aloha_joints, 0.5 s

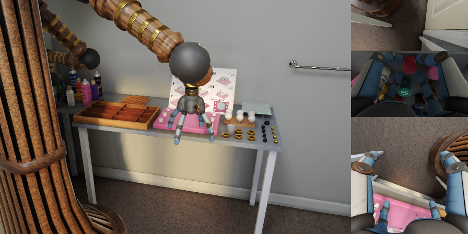R joints 98 67 -122 120 53 -77 -57, 409 -458 96, 0 0 -100, 0 100 0, 195, tips 0 -110 179, 109 0 179, 0 109 179, -109 0 179. L joints -31 44 114 111 -39 -90 -115, 384 530 47, 0 0 -100, -91 42 0, 59, tips 0 39 179, 39 0 179, 0 -40 179, -39 0 179. Torso joints 499. Base. Camera -559 -1001 653, 77 50 -40, 55 -84 2
[-0.541, 0.770, 1.987, 1.936, -0.686, -1.569, -2.006, 0.30, 0.000, 0.039, 0.179, 0.039, 0.000, 0.179, 0.000, -0.040, 0.179, -0.039, 0.000, 0.179, 1.718, 1.162, -2.135, 2.091, 0.920, -1.340, -1.000, 1.00, 0.000, -0.110, 0.179, 0.109, 0.000, 0.179, 0.000, 0.109, 0.179, -0.109, 0.000, 0.179, 0.499, 0.000, 0.000, 0.000]

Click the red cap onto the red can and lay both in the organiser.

[-0.542, 0.767, 1.999, 1.918, -0.676, -1.547, -2.003, 0.22, 0.000, 0.030, 0.179, 0.030, 0.000, 0.179, 0.000, -0.033, 0.179, -0.032, 0.000, 0.179, 1.718, 1.162, -2.135, 2.091, 0.921, -1.340, -1.000, 1.00, 0.000, -0.110, 0.179, 0.109, 0.000, 0.179, 0.000, 0.109, 0.179, -0.109, 0.000, 0.179, 0.499, 0.000, 0.000, 0.000]
